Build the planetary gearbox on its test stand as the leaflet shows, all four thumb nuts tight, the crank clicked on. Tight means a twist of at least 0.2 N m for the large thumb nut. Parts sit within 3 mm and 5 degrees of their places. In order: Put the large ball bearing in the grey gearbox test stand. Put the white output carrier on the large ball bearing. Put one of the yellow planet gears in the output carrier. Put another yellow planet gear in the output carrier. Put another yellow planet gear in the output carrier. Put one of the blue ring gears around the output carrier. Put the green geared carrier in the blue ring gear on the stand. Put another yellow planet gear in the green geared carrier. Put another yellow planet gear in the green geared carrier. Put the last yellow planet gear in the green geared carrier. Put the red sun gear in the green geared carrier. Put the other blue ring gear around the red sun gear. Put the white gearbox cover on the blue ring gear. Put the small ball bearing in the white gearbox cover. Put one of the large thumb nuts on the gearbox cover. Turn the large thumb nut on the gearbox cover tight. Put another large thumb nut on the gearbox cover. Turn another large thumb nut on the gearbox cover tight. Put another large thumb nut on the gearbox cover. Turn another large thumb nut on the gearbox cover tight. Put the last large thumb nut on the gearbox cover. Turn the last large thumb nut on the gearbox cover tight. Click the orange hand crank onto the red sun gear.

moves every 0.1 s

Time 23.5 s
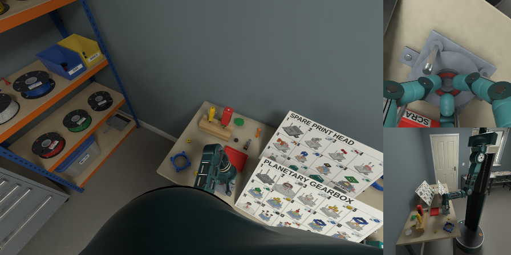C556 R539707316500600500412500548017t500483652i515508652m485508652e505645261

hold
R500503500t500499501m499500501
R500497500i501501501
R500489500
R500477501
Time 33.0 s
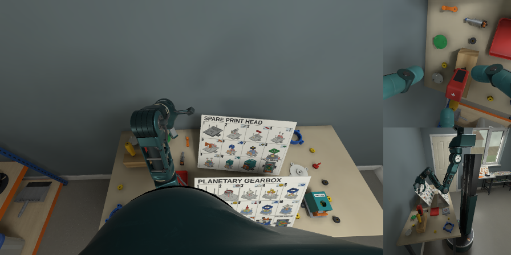C556 R476633344490595530466525410066t500459652i536521652m464521652e487639278

B549502541
B541501534
B532501525
R502498497 B522500518
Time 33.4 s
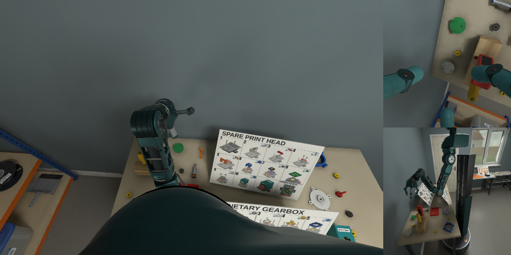C556 R476633344490595530466525409066t500459652i536521652m464521652e488639276

B511500510
hold
hold
hold
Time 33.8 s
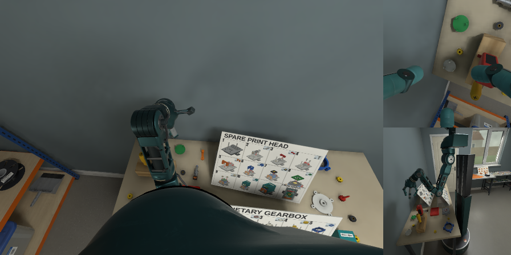C556 R476633344490595530466525410066t500459652i536521652m464521652e487639278

hold
hold
R500501502
hold
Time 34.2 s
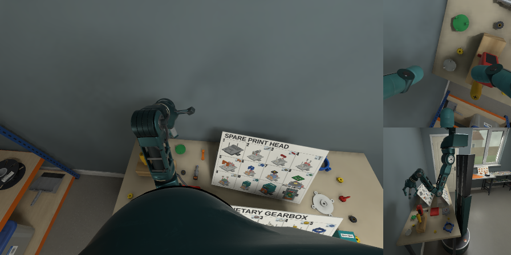C556 R476633344490595530466525410066t500459652i536521652m464521652e488639278

hold
R500501499
R496507503498499499500
R490515508495498498500
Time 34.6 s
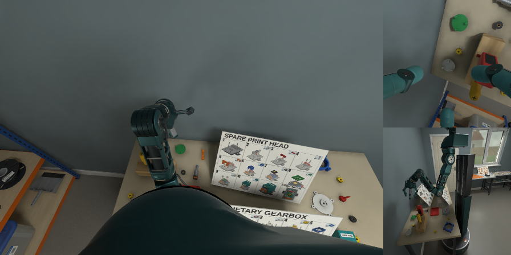C556 R475635345491595528467524409066t500459652i536521652m464521652e487639279

R484525513493496497500
R481532515492495497500
R478537516492494496500
R476540517493493496500
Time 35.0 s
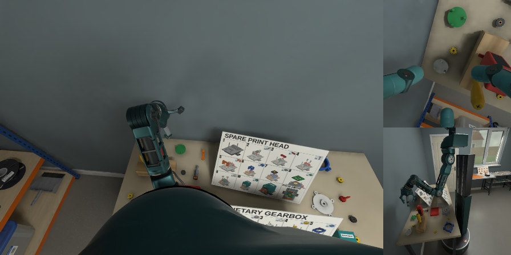C556 R468647350494598518473515405066t500459652i536521652m464521652e485638279

R475542516493493497500
R475542516494493498500
R474542515495493498500
R474543513496493498500
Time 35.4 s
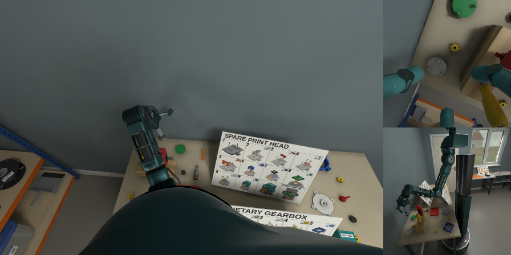C556 R458665356497600507484507401066t500459652i536521652m464521652e482637281

R474543509497493498500
R474543505497493498500
R474544503497493498500
R475543504498493499500
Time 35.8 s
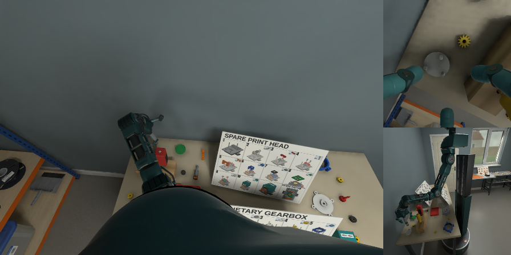C556 R446685359501600500496500400066t500459652i536521652m464521652e478634284

R480541508498493499500
R486536511498494500500
R493529509499496500500
R498521504
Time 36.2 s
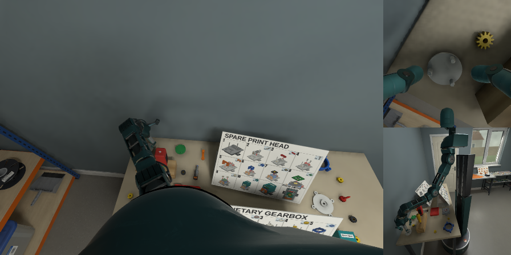C556 R441698362502600497503497400066t500459652i536521652m464521652e473629290

R500510501
hold
R500500500
hold
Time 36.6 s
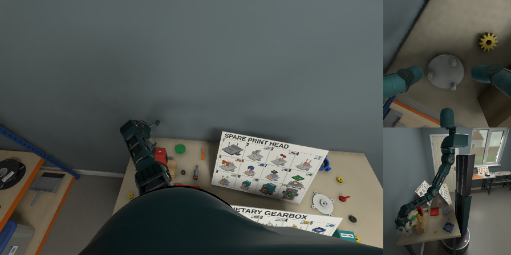C556 R441701362502600498503498400066t500459652i536521652m464521652e473629290

hold
R500500500
hold
R500505500
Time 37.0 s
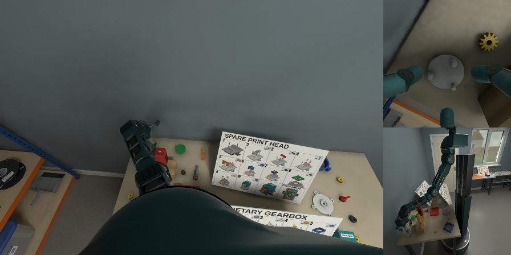C556 R441701362502600498503498400066t500459652i536521652m464521652e473629290

R500514501
R500520501
R500521501
R500518501
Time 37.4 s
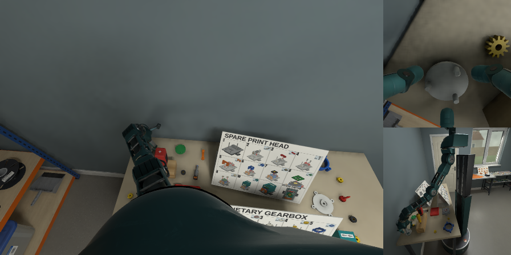C556 R441708363502600498503498400066t500459652i536521652m464521652e471626293

R500513500
R500508499
hold
hold
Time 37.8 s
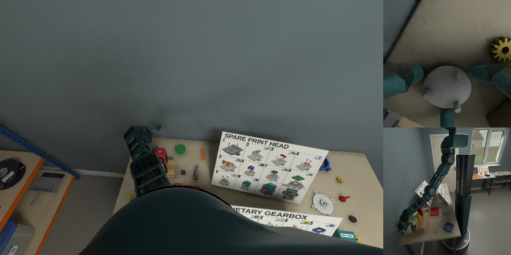C556 R440712363502600498503498400066t500459652i536521652m464521652e470623296

hold
hold
Rt500505500i496498500m504498500
hold
hold
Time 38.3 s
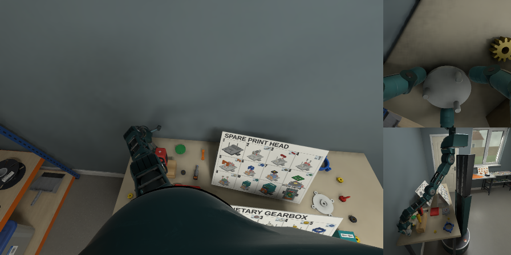C556 R441712362502600498503498400058t500463652i533519652m467519652e470623295

Rt500504500i496498500m504498500
Rt500504500i496498500m504498500
Rt500499500m499500500
Rt500502499i497498499m503498499
Rt500506498i493496498m508495498
Rt500510498i490494497m512493497
Rt500509498
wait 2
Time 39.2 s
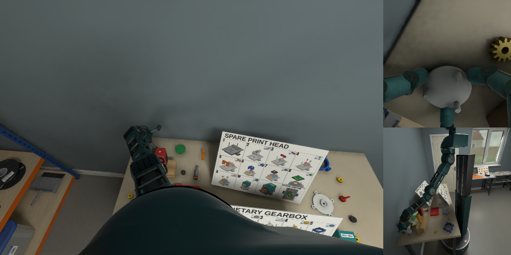C556 R441712362502600498503498400053t500466652i530518652m469518652e470623295

R500489501
R501477500
R501468497500501500500
R502464494
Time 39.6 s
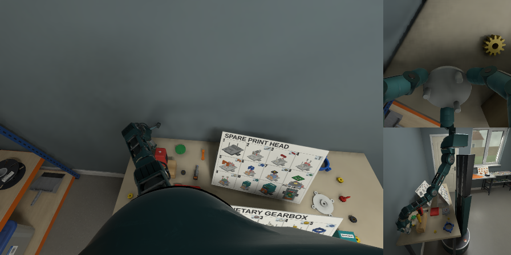C556 R441704362502600498502498400053t500466652i530518652m469518652e473628290

R506457491501502500500
R512451489501504500500
R516448488501504500500
R519448489501504500500
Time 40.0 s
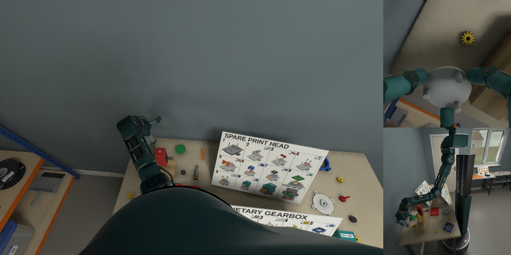C556 R444687359501600500498500400053t500466652i530518652m469518652e477634283

R520448489501504500500
R521449488501504500500
R522450486502504501500
R523452483502504501500
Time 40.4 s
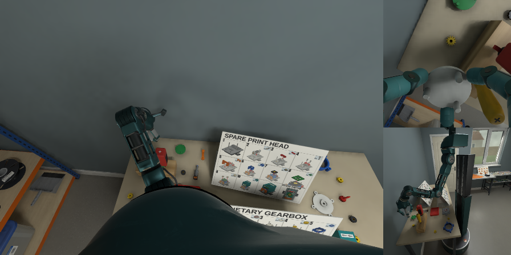C556 R452666353500600503493503400053t500466652i530518652m469518652e480636281

R524455476502504500500
R526461470502504500500
R527471463502503500500
R528480458502503500500
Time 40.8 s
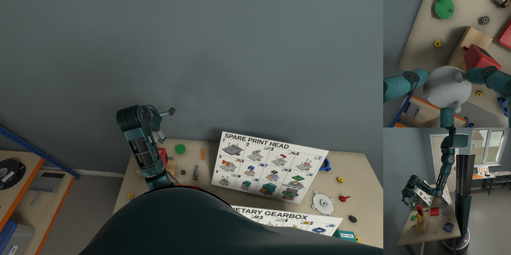C556 R464647340499600508487508401053t500466652i530518652m469518652e483639278

R525487459501504500500
R521491465501503500500
R515495475501502500500
R510497485
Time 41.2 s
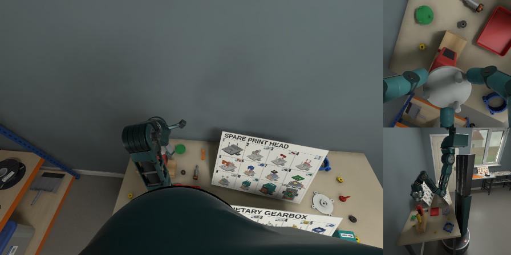C556 R473643327498599511484511402053t500466652i530518652m469518652e487642270

R505499494500501499500
hold
R500500500
R499500500499500500500
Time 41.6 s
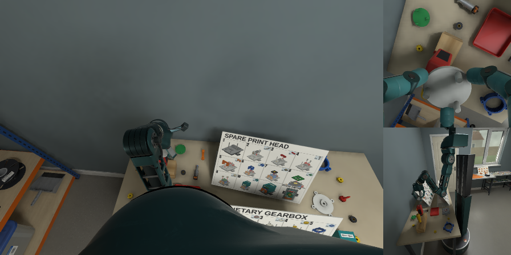C556 R475642324499599511483511402053t500466652i530518652m469518652e488643268

hold
R500500500
B493500500
B482500500
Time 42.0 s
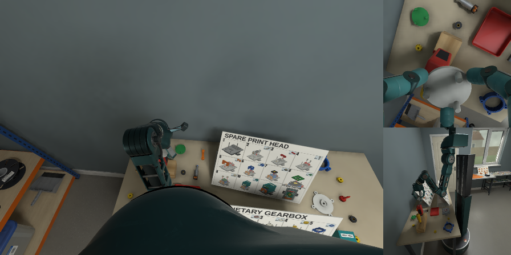C556 R475643324499599510483510402053t500466652i530518652m469518652e488643268

B468500499
B456500499
B446500499
B439500499
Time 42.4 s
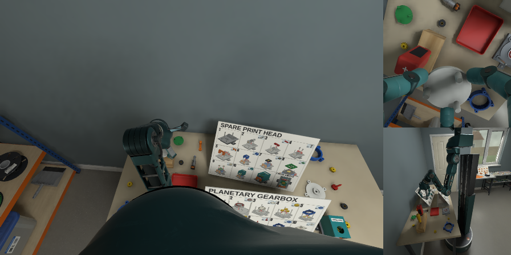C556 R475643323499599510483510402053t500466652i530518652m469518652e489643265

B435500499
B435500500
B437500500
B442500500
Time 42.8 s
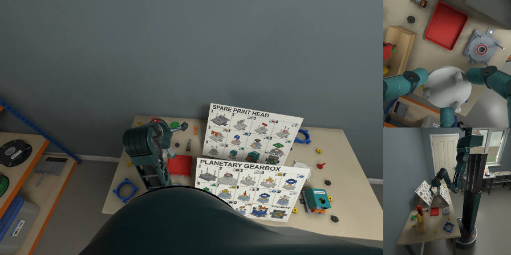C556 R474642324499599511483510402053t500466652i530518652m469518652e487643269

R500500501 B449500499
B459500500
B472500500
B485500500
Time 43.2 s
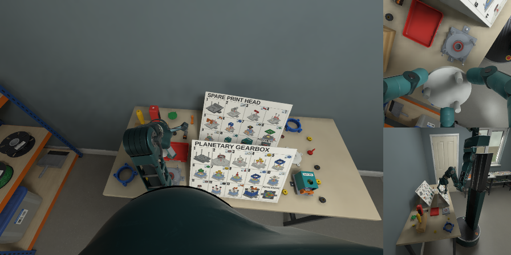C555 R474642325499599511483511402053t500466652i530518652m469518652e487643271

hold
hold
hold
hold
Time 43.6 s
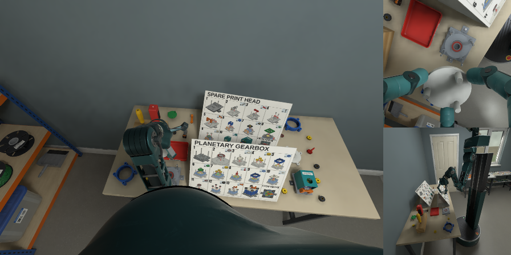C556 R475643324499599510483510402053t500466652i530518652m469518652e488643268

hold
hold
hold
hold
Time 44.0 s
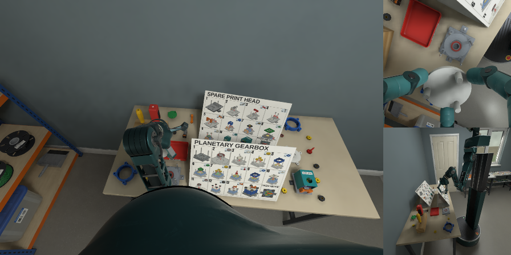C556 R475642324499599511483510402053t500466652i530518652m469518652e487643270

hold
Rm510493496
R500502499
R500511499498499500500
